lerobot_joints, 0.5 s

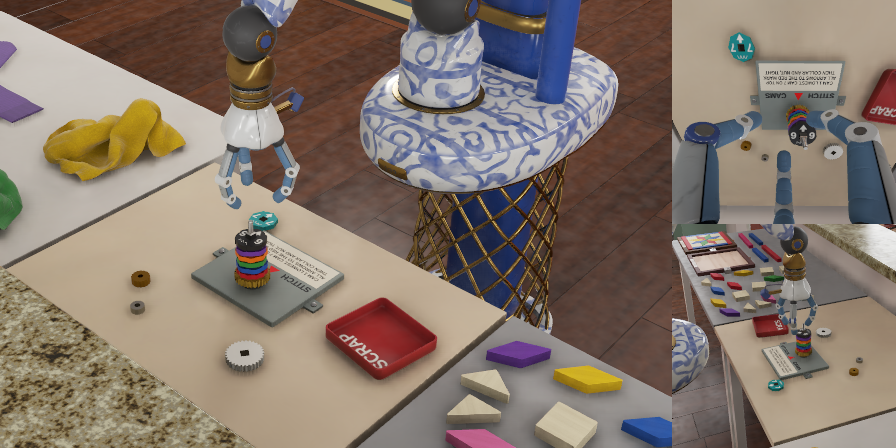R joints -4 26 -8 112 5 41 -68, 485 -23 148, 1 0 -100, 50 87 0, 57, tips 0 -37 146, 32 19 146, -31 18 146. Torso joints 489. Base. Camera 1387 925 980, -62 -54 -56, -66 75 2
{"j1.pos": -3.9, "j2.pos": 26.2, "j3.pos": -8.3, "j4.pos": 112.2, "j5.pos": 5.3, "j6.pos": 41.3, "j7.pos": -67.8, "grip.pos": 40, "thumb_x.pos": 0.0, "thumb_y.pos": -36.7, "thumb_z.pos": 146.2, "index_x.pos": 32.3, "index_y.pos": 18.7, "index_z.pos": 146.3, "middle_x.pos": -31.4, "middle_y.pos": 18.1, "middle_z.pos": 146.3, "t1.pos": 488.6, "forward.pos": 0.0, "left.pos": 0.0, "turn_left.pos": 0.0}

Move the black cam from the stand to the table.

{"j1.pos": -6.7, "j2.pos": 35.2, "j3.pos": -7.3, "j4.pos": 104.6, "j5.pos": 6.6, "j6.pos": 39.8, "j7.pos": -64.6, "grip.pos": 39, "thumb_x.pos": 0.0, "thumb_y.pos": -34.7, "thumb_z.pos": 146.2, "index_x.pos": 30.3, "index_y.pos": 17.7, "index_z.pos": 146.3, "middle_x.pos": -29.4, "middle_y.pos": 17.1, "middle_z.pos": 146.3, "t1.pos": 488.4, "forward.pos": -0.1, "left.pos": 0.0, "turn_left.pos": 0.0}
